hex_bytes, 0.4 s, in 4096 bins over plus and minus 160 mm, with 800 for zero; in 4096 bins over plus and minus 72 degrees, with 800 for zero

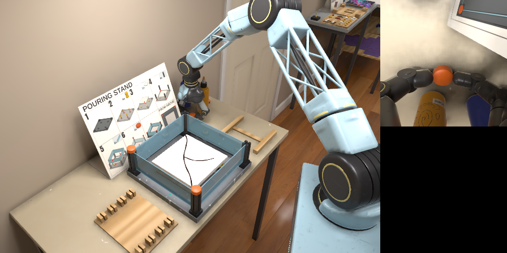R 8 884 1195, 3 100 6, -87 -1 49, 28, tips 0 -28 158, 30 114 166, 0 23 160, -30 111 168. Base. Camera 897, 0 62 78, 100 0 0

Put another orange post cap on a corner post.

7C77F34D8800800800EA980080080080079D8438008008008007E6812800800800
